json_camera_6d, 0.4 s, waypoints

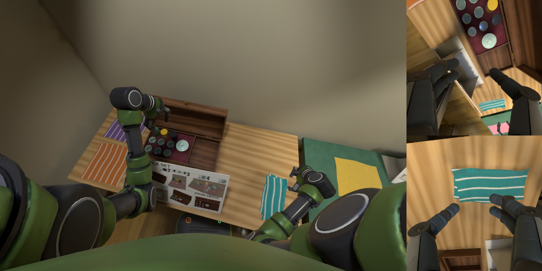R 460 239 839, 0 49 87, -24 84 -48, 49, tips 0 -34 145, 12 33 146, -12 33 147. L -194 -51 733, 0 49 87, 68 -63 36, 49, tips 0 33 145, 12 -33 147, -12 -32 147. Base. Head 3 60. Camera 1029, 0 -49 -87
{"right": {"position": [0.460, 0.239, 0.839], "rotation": [0.971, 0.207, -0.119, -0.239, 0.844, -0.479], "gripper": 0.049, "thumb": [0.000, -0.034, 0.145], "index": [0.012, 0.033, 0.146], "middle": [-0.012, 0.033, 0.147]}, "left": {"position": [-0.194, -0.051, 0.733], "rotation": [-0.730, -0.595, 0.336, 0.683, -0.634, 0.362], "gripper": 0.049, "thumb": [0.000, 0.033, 0.145], "index": [0.012, -0.033, 0.147], "middle": [-0.012, -0.032, 0.147]}, "base": [0.000, 0.000, 0.000], "head": [0.051, 1.051]}

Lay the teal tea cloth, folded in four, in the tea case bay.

{"right": {"position": [0.464, 0.241, 0.839], "rotation": [0.971, 0.210, -0.115, -0.239, 0.845, -0.478], "gripper": 0.049, "thumb": [0.000, -0.034, 0.146], "index": [0.012, 0.033, 0.146], "middle": [-0.012, 0.033, 0.147]}, "left": {"position": [-0.189, -0.050, 0.730], "rotation": [-0.730, -0.597, 0.332, 0.683, -0.634, 0.363], "gripper": 0.049, "thumb": [0.000, 0.034, 0.146], "index": [0.012, -0.032, 0.147], "middle": [-0.012, -0.032, 0.147]}, "base": [0.000, -0.001, 0.000], "head": [0.052, 1.050]}
